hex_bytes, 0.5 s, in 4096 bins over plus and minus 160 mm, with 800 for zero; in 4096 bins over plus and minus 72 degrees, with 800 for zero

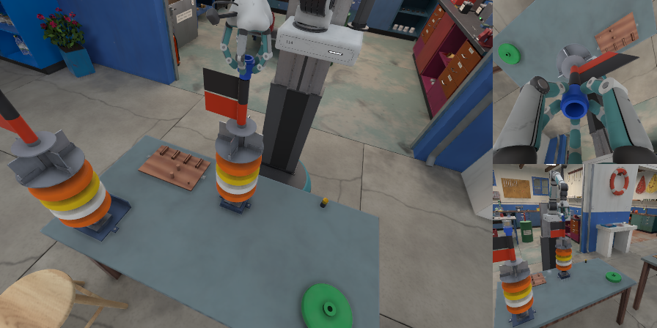R 21 267 591, 0 100 0, 29 0 96, 42, tips 0 -29 146, 27 -9 146, 17 24 146, -16 23 145, -27 -9 146. Base. Camera 913, 6 74 67, 100 -8 0

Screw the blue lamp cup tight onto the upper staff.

8047FE80A800800800ACC8007D680183E7E580D81982680D7DB82C80D7D17F680D800800800
